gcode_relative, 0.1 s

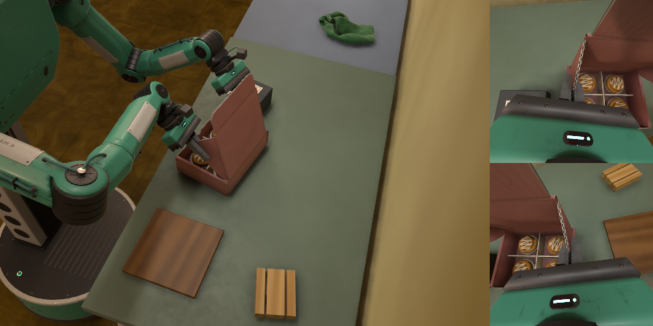R 587 68 149, 71 -8 -70, -8 -100 3, 2. L 640 290 151, 68 -21 -70, -34 -94 -5, 3. Base. Camera 885 -640 1113, -15 59 -79, 95 31 4

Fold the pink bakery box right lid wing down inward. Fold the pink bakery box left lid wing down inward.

T1 G91 G1 X-3.5 Y3.3 Z-4.2 A0.8 B-2.8 C-2.6 S4.5
T2 G91 G1 X-4.4 Y-1.3 Z-3.9 A-1.8 B-2.6 C2.7 S4.7
